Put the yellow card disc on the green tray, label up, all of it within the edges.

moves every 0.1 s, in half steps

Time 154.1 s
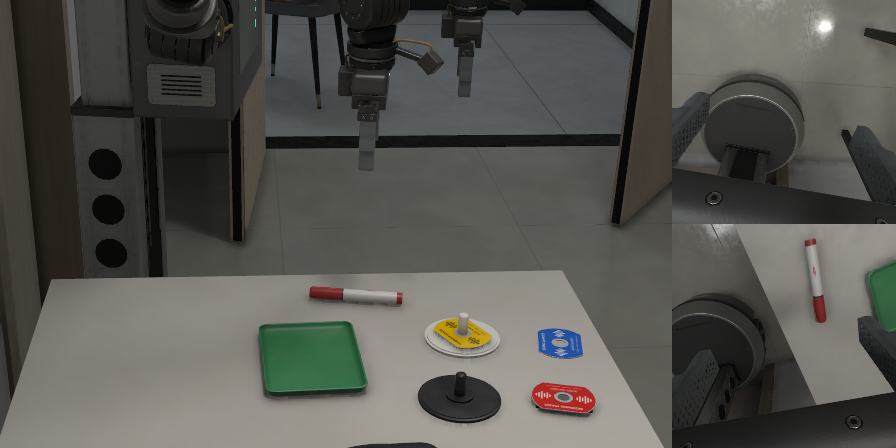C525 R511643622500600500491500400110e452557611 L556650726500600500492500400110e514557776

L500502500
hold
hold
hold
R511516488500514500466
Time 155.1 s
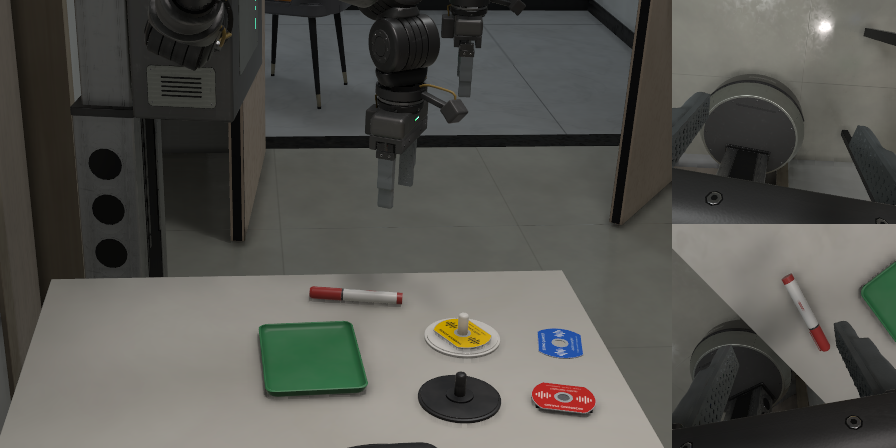C525 R522656609499600501460500409076e462564609 L556650726500600500492500400110e514558776

R550560440498536499500
R550560443498536499500
R550560443498536499500
R552560441498536499500
R550558443498536499500
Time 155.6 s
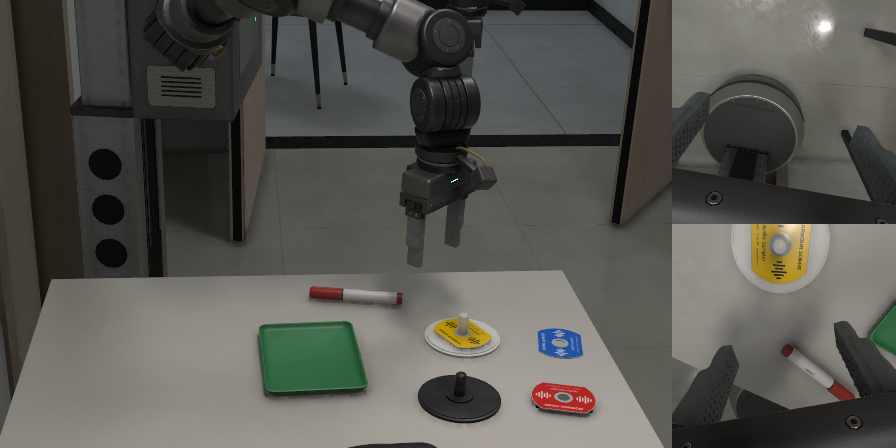C525 R535671594499600500432500427076e477575608 L556650726500600500492500400110e514557776

R548556446498536499500
R538546456500536497500
R528532469500534497500
R515516484498522499500
R505506496498508499500 L499502502
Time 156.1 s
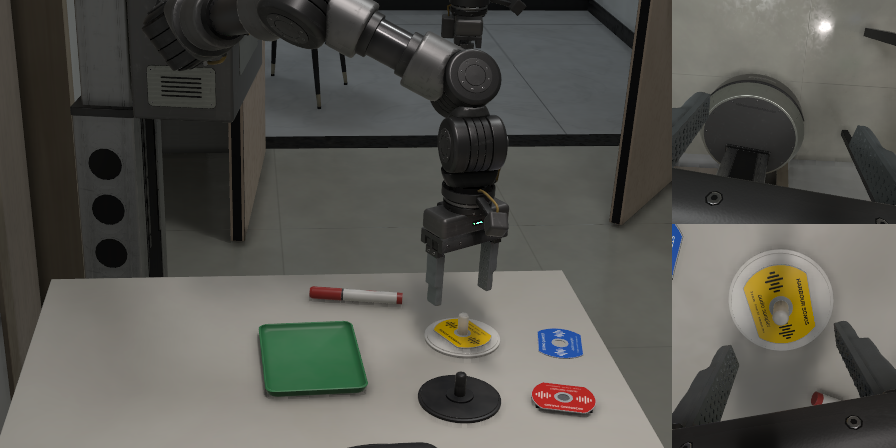C525 R543680585499600500415500447076e488585609 L556650726500600500492500400110e514558776

hold
hold
R505526494
R508550489500500500497
R510560487
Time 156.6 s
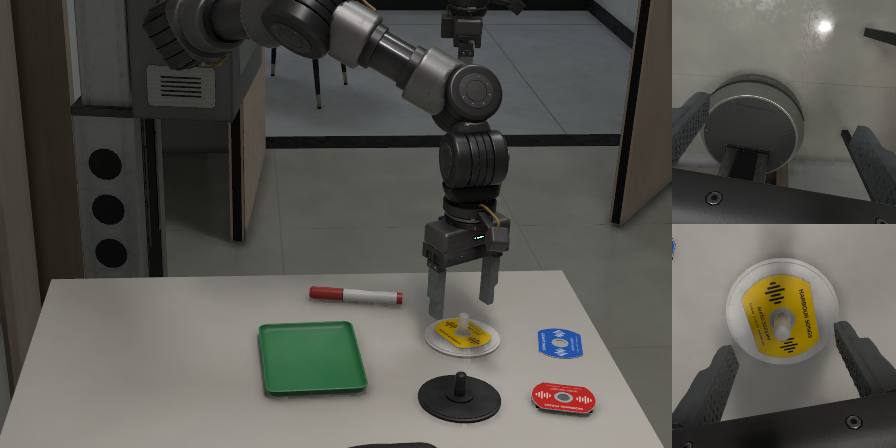C525 R544686584500600500415500447073e490589609 L556650726500600500492500400110e514558776

R507556490
R502542494498500499497
R500524497
R499512502500500497497
hold
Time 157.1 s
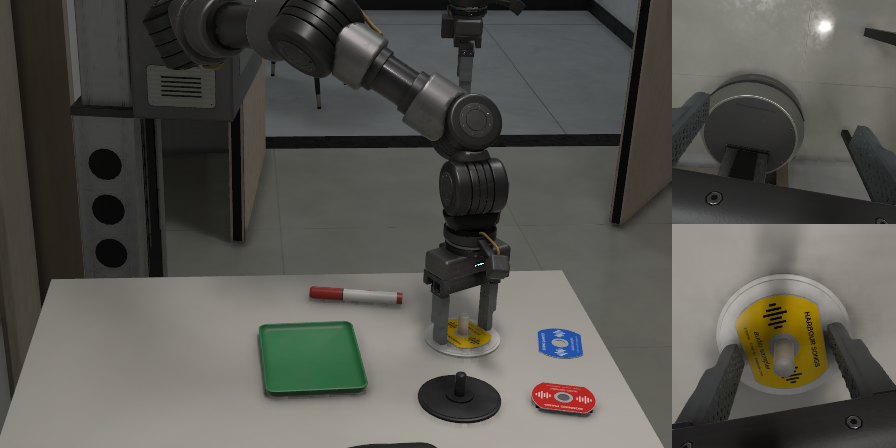C525 R544694583501600500415500447067e492595609 L556650726500600500492500400110e514558776

hold
R500500500500500500497
hold
R500502500500500500497
R500502500
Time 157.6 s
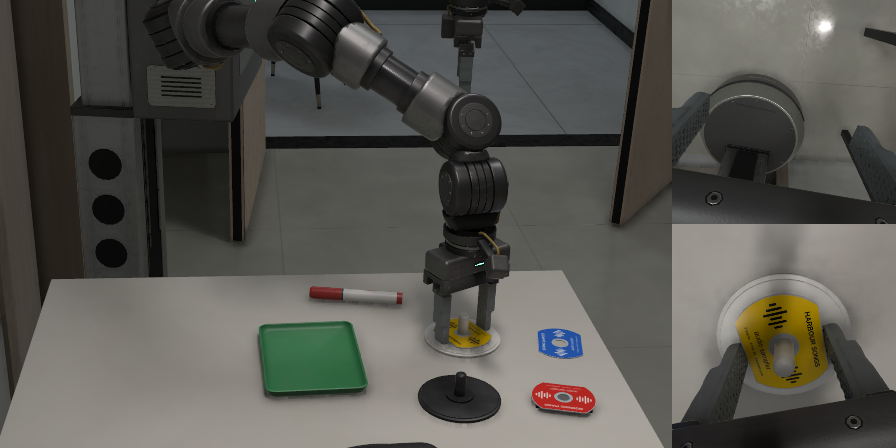C525 R544694583501600500415500447061e492595608 L556650726500600500492500400110e514558776

R500502500500500500497
hold
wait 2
R500488500
R500474500
R500468503
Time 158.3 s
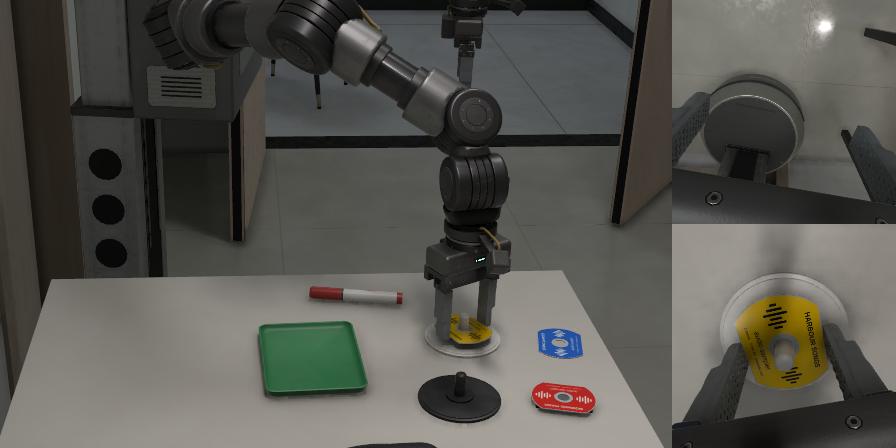C525 R544691583501600500415501447060e491593609 L556650726500600500492500400110e514558776

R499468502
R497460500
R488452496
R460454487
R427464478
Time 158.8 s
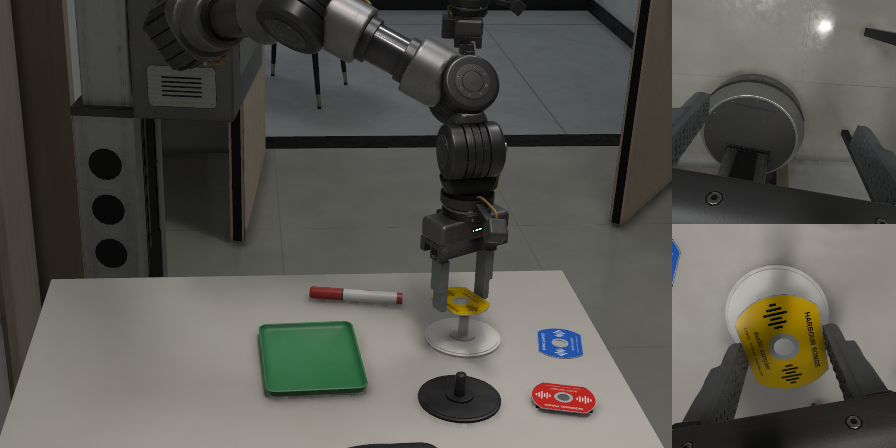C525 R541680582501600499415500447060e486586608 L557650726500600500492500400110e514558776

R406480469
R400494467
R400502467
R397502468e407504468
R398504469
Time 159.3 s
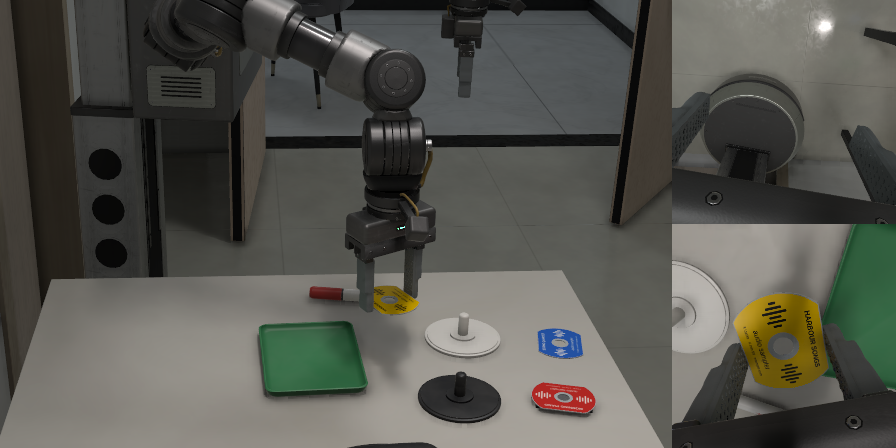C525 R515677573501600500415501447060e461584598 L556650726500600500492500400110e514558776

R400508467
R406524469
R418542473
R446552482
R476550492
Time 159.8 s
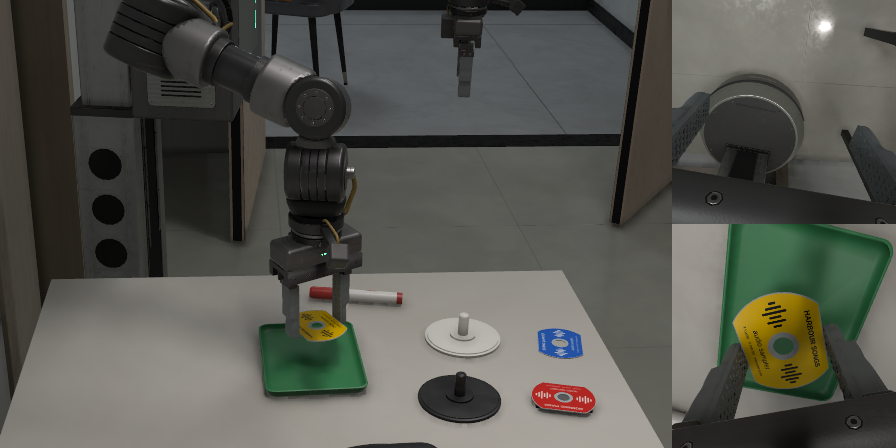C525 R493684567501600500415501447060e441593592 L556650726500600500492500400110e514558776

R494530498
R497512500
hold
hold
R500518500
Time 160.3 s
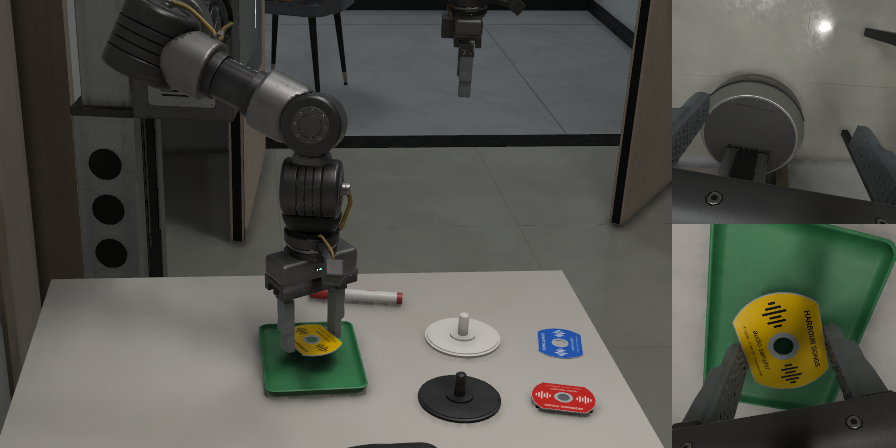C525 R492688566501600500415500447060e441596591 L556650726500600500492500400110e514558776

R502532501
R500534500
R501522498
hold
R499504502
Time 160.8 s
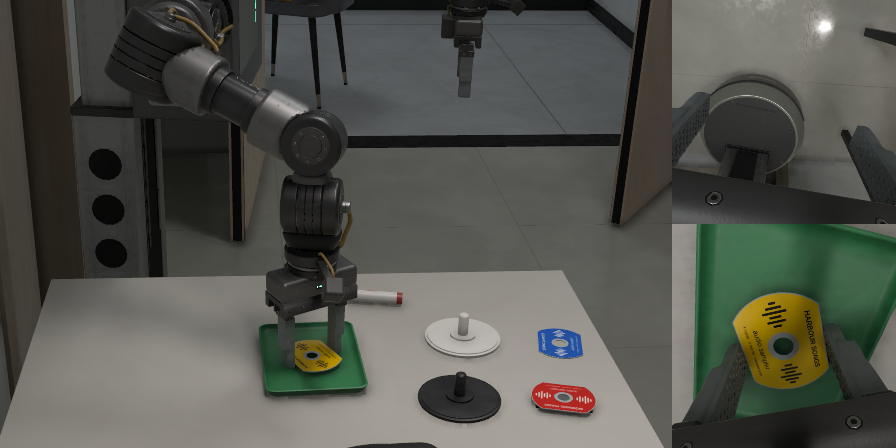C525 R493694566501600500415500447060e441600591 L556650726500600500492500400110e514558776

Re502494501
hold
hold
hold
hold
R502500501500500500510
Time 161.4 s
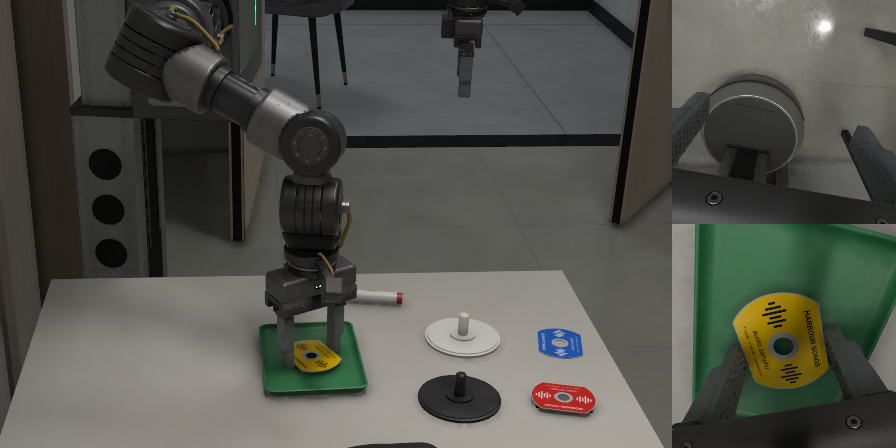C525 R492694566501600500415500447060e442599591 L556650726500600500492500400110e514558776

hold
R500502500
hold
R499492502
R499474502
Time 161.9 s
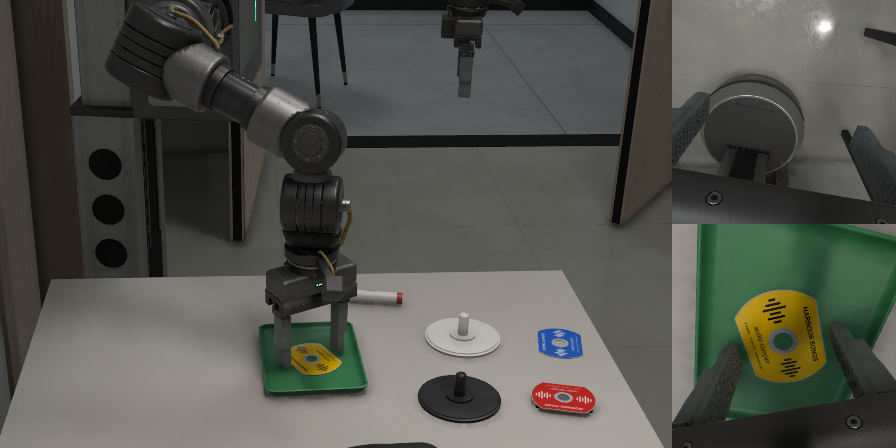C525 R493693566501600500415500447070e442599591 L556650726500600500492500400110e514558776

R498450503500500500530
R495430506
R493420512
R492420514
R493432512
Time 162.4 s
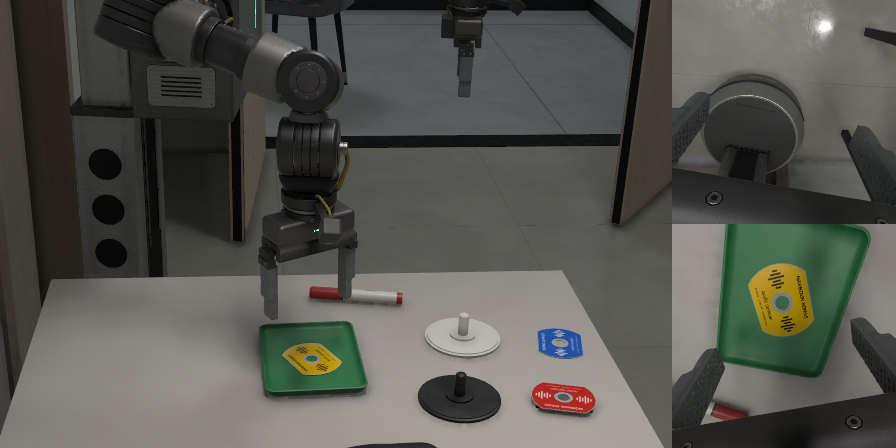C525 R491674569501600499415500447100e438587594 L556650726500600500492500400110e514558776

R494448508e495454516
R495468506e499462514
Re501480508
hold
hold
